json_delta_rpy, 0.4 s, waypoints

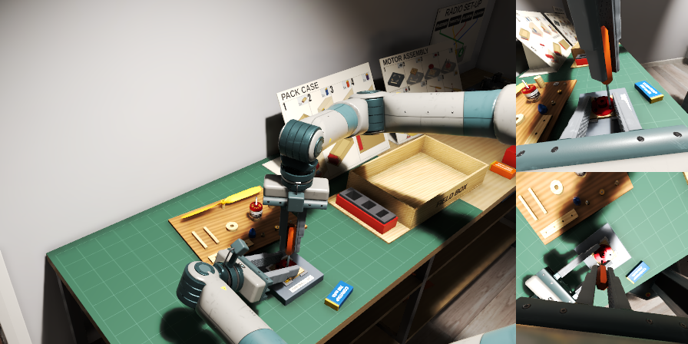R 538 -98 124, -1 1 -100, -97 -25 0, 20. L 547 -112 48, -47 -80 -37, -86 51 0, 45. Base. Camera 392 681 835, 23 -80 -56, -95 -31 5

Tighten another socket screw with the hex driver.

{"right": {"position": {"x": 0.7, "y": -1.0, "z": 6.6}, "rotation": {"roll": -0.5, "pitch": -0.1, "yaw": 27.0}, "grip": 0.00}, "left": {"position": {"x": -0.2, "y": -0.2, "z": -1.4}, "rotation": {"roll": 0.4, "pitch": -0.1, "yaw": 0.0}}}
